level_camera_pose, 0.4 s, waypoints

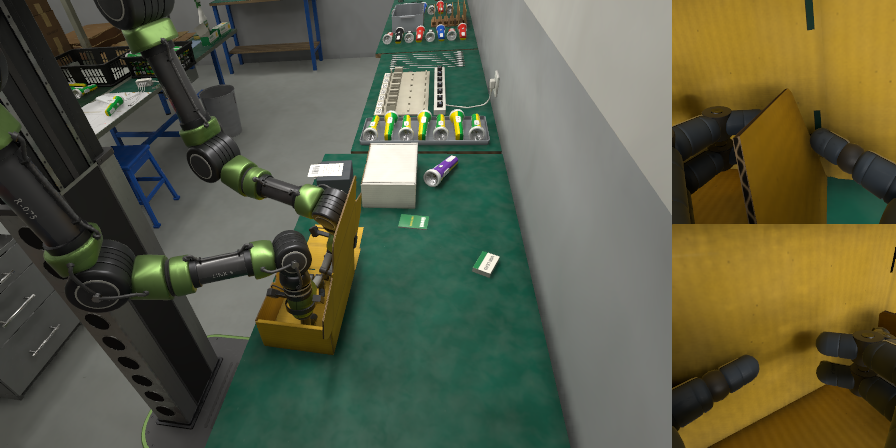R -131 782 648, 14 87 48, 17 -49 85, 38, tips 0 -26 127, 12 30 131, -12 30 130. L -84 784 752, -21 96 -20, 42 27 87, 29, tips 0 27 131, 12 -20 131, -12 -19 130. Base. Camera 796, -7 63 78, 99 11 0
R467696412514587548517451585038t500500500i500500500m500500500 L479696438479596480542527587029t500500500i500500500m500500500 B500500500

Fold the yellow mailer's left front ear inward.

R467697413513587548517450585046t500492505 L479697439478595479541528587044t500514505
